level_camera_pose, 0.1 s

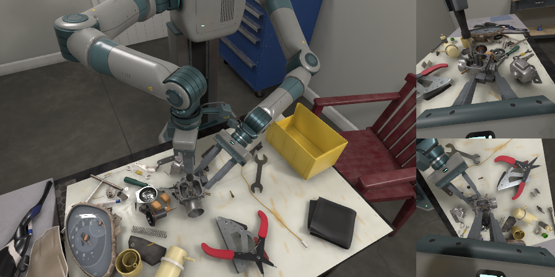R -45 607 459, 0 100 1, -8 1 -100, 19. L -13 766 525, -68 52 -51, -60 -1 80, 54. Camera 815, 0 74 68, 100 -1 0
R489652365500600501492501400019 L497691381432552449440499580054

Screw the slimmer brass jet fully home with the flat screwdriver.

R489652364500600500440500420000 L497692381432552449440499580048
